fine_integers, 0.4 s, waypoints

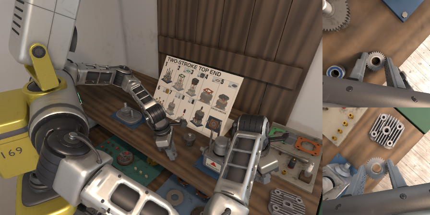R 537 -331 153, 36 -8 -93, -22 -98 0, 42. L 408 -32 17, 25 -19 -95, -61 -80 0, 35. Base. Camera 92 -570 679, 37 74 -57, 89 -45 -1
53652,-33148,15292,30309,-3412,5771,4168,40767,-3244,1744,28495,-9630,4591,3493,0,0,0

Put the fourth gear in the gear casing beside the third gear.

51253,-29984,15031,30705,-1460,5837,3176,40449,-916,5874,28671,-9218,4626,0,-3,0,0
